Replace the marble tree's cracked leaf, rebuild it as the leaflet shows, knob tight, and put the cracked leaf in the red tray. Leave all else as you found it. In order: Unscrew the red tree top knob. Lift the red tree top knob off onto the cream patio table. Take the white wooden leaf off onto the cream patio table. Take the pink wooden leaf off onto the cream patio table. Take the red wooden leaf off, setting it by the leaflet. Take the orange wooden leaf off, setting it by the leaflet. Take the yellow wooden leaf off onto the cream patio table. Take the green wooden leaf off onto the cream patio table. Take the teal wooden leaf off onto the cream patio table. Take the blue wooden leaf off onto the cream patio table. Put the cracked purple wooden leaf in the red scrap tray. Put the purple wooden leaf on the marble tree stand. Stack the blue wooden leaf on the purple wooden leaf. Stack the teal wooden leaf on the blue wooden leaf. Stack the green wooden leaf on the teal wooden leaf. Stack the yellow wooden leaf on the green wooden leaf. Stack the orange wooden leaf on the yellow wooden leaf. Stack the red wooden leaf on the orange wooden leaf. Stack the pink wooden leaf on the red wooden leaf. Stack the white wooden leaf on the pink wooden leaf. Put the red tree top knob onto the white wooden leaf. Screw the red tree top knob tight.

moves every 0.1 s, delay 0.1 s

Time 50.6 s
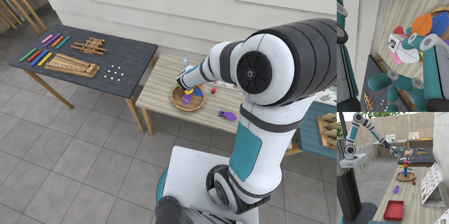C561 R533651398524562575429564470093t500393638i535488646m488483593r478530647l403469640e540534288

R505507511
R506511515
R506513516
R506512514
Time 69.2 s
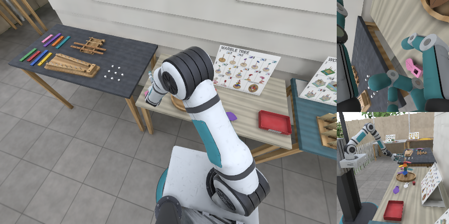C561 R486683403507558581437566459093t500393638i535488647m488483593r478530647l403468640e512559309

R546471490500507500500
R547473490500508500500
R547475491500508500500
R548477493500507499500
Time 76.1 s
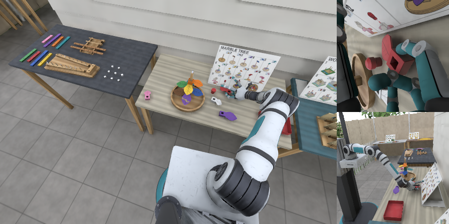C561 R618724420449557564482566427085t500393638i523491647m488483593r485519647l403468640e606616322

hold
hold
hold
hold
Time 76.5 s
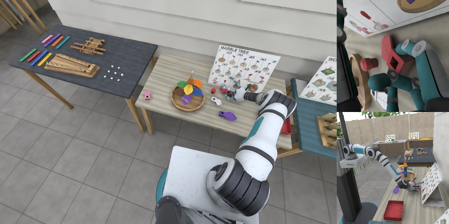C561 R618726420449557564483566427085t500393638i523491647m488483593r485519647l403468640e605618322

hold
R499498499
hold
hold
R499499499
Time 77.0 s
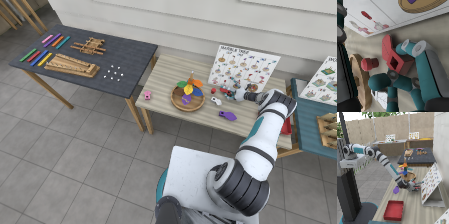C561 R618725420449557564483566427085t500393638i523491647m488483593r485519647l403468640e605618322

hold
Rt500508505i504499500r498503500
Rt500500501i508498499r495506499
Rr495506499
Ri508497499r495506499
Rt500500499i508498500r496507500
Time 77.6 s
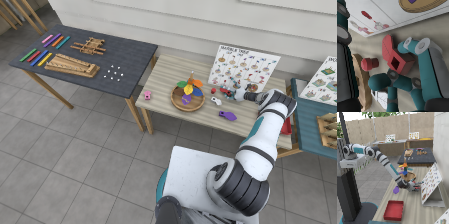C561 R618725420449557564483566427088t500394640i528490646m488483593r482523646l403468640e605618322

Rt500502500i505499501r498505501
Rt500501500
Rt500499499i501500500
Rt500498499
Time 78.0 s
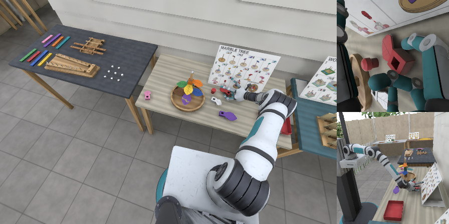C561 R618725420449557564483566427093t500394639i535488647m488483593r478530647l403468640e605618322

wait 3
R499489499
R498478499
R495467498500499500500
R489461496500498500500
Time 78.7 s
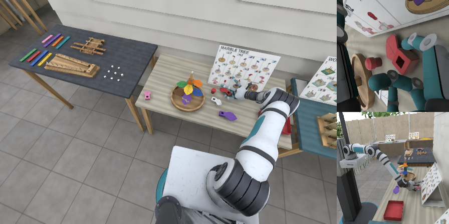C561 R618721420449557564483566427093t500393638i535488647m488483593r478530647l403468640e605613322

R479458494500494500500
R469459492499491500500
R464461491499489499500
R462462491499487499500
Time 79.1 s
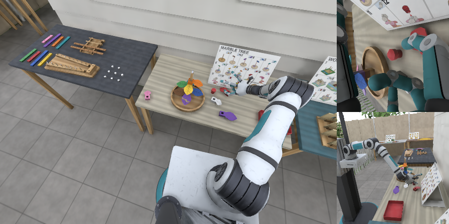C561 R609705418445558560488566426093t500393638i535488647m488483593r478530647l403468640e602595322

R461464490499487499500
R459465490499487500500
R458466490499487500500
R458468490499487499500
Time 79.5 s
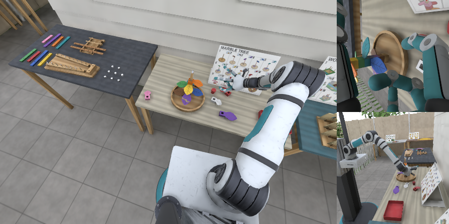C561 R592689414436559549503565424093t500393638i535488647m488483593r478530647l403468640e594580321

R456469490499487499500
R455471490499487500500
R455473491500487500500
R455476492500488500500
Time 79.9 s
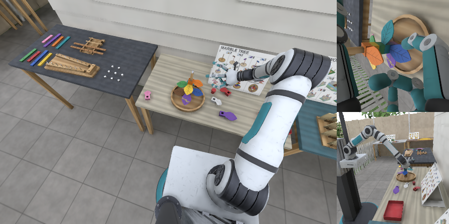C561 R573676409429561536518564426093t500393638i535488647m488483593r478530647l403468640e585568320

R458481494499491500500
R463488495499493500500
R472495498
R481501500
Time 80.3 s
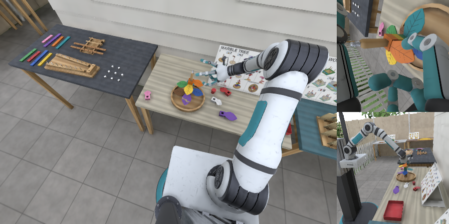C561 R555668406425562525529564429093t500393638i535488647m488483593r478530647l403468640e576562319

R491502500
R497500499500499500500
hold
hold
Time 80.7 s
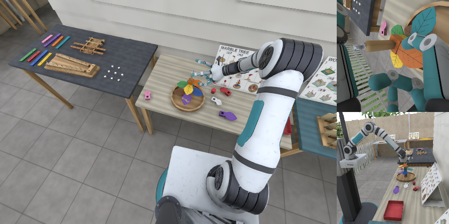C561 R550669406425562524530563429093t500393638i535488647m488483593r478530647l403468640e574561320

hold
hold
R502499499
hold
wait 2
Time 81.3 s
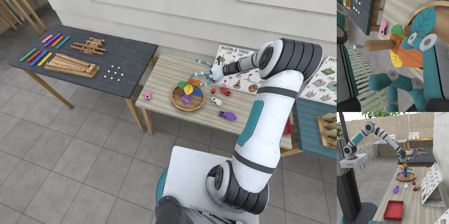C561 R550669406425562523530563429093t500393638i535488647m488483593r478530647l403468640e574562320

R494504501
R488508503
R484512504
R483513503
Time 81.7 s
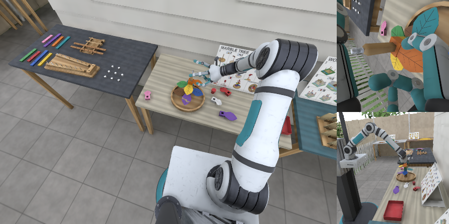C561 R547671408425562523530563429093t500393638i535488647m488483593r478530647l403468640e573563321

R484513503
R487512503
R489511503
R492508502
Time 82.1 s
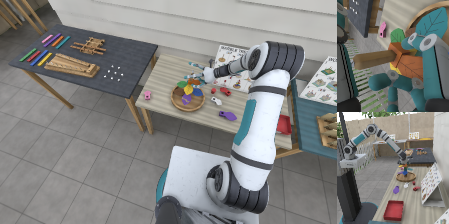C561 R540678409425562523530563429093t500393638i535488647m488483593r478530647l403468640e570566324

R496504500
hold
hold
R501499499
Rt500504503i491503501r506492500
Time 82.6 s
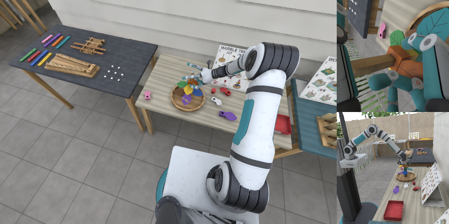C561 R538679410425562523530563429093t500393638i535488647m488483593r478530647l403468640e569568325

Rt500501500i492503501r505493500
Rt500499500i492503501r506492501
Ri491503499r505493499
Rt500499499
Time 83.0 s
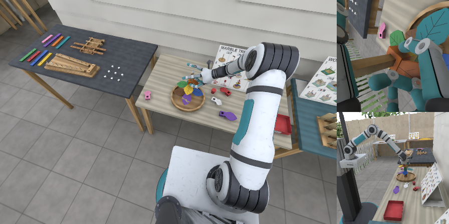C561 R538680410425562523530563429087t500393639i527491648m488483593r484523648l403468640e569568325

Rt500502501r503496499
Rt500502500i494502498r505494497
Rt500500499i492504497r507491496
Rt500499499i490505496r508489495
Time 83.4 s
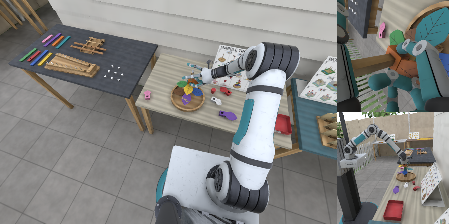C561 R538680410425562523530563429085t500395639i524492648m488483593r485520648l403468640e569568325

Ri488506495r510488494
Ri487507494r511488493
Ri486509493r512488492
hold
R500497499
R500489499
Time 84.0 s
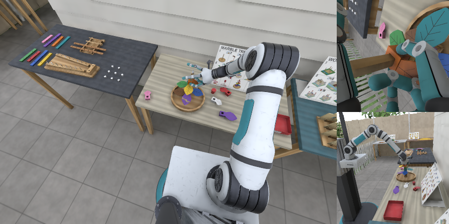C561 R538680410425562523530563429085t500394638i523492648m488483593r485519648l403468640e569568325

R500478499
R501467499
R501458499
R500453499
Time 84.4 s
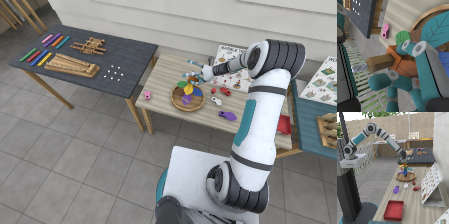C561 R538671410425562523530564429085t500394638i523492648m488483593r485519648l403468640e568563322

R501451499
R508453499
R517459499500501501500
R534478500500505501500
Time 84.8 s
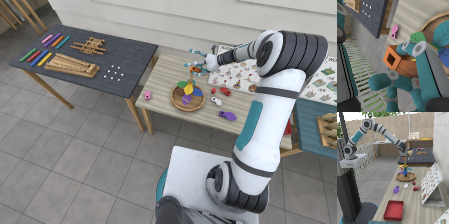C561 R540651410425562524530564429085t500394638i523492648m488483593r485519648l403468640e567553314

R548498500500508500500
R553512499500511500500
R553517499500514500500
R551519499500516500500
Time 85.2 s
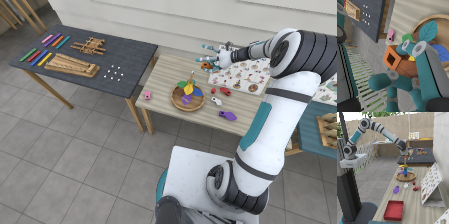C561 R557648411428562532522564426085t500394638i523492648m488483593r484518648l403468640e573552311

R550520499500517500500
R549522499500518500500
R549523499500518500500
R549524499500517499500
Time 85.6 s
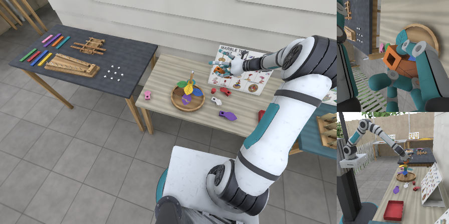C561 R579657412438561548502563423085t500394638i523492648m488483593r484518648l403468640e582555310

R548525499500517499500
R547525499501517499500
R547525499501517499500
R547526500500517500500
